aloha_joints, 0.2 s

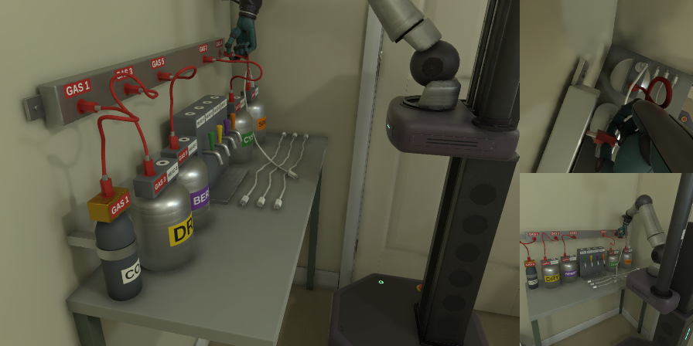R joints 13 43 -21 60 31 76 72, 661 -152 331, 31 73 -61, -7 -63 -78, 1, tips 18 37 105, 18 61 106, 6 45 63, -10 43 56, -22 42 51. Torso joints 698. Base. Camera 250 1084 508, 22 -88 -41, -97 -24 0
[0.220, 0.750, -0.358, 1.045, 0.537, 1.320, 1.248, 0.01, 0.018, 0.037, 0.105, 0.018, 0.061, 0.106, 0.006, 0.045, 0.063, -0.010, 0.043, 0.056, -0.022, 0.042, 0.051, 0.698, 0.000, 0.000, 0.000]

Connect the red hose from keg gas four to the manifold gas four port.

[0.222, 0.765, -0.356, 1.019, 0.540, 1.329, 1.257, 0.00, 0.021, 0.056, 0.093, 0.022, 0.043, 0.095, 0.006, 0.045, 0.063, -0.010, 0.043, 0.056, -0.022, 0.042, 0.052, 0.698, 0.000, 0.000, 0.000]
